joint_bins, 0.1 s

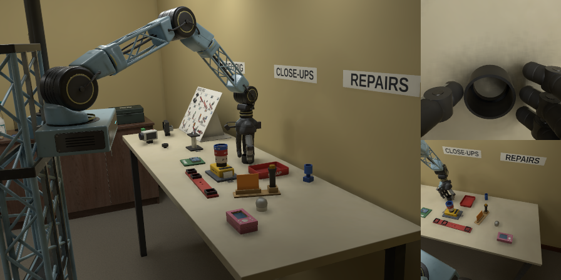R joints -39 63 -6 74 8 43 -57, 721 463 36, 0 0 -100, 6 100 0, 66, tips 0 -45 175, 30 44 178, 0 45 178, -30 44 178. Torso joints 618. Base. Camera 308 -1366 564, 13 96 -23, 99 -15 -6

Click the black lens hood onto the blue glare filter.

128 128 128 128 128 128 128 94 128 128 128 128 127 128 128 128 128 128 128 128 128 128 128 128
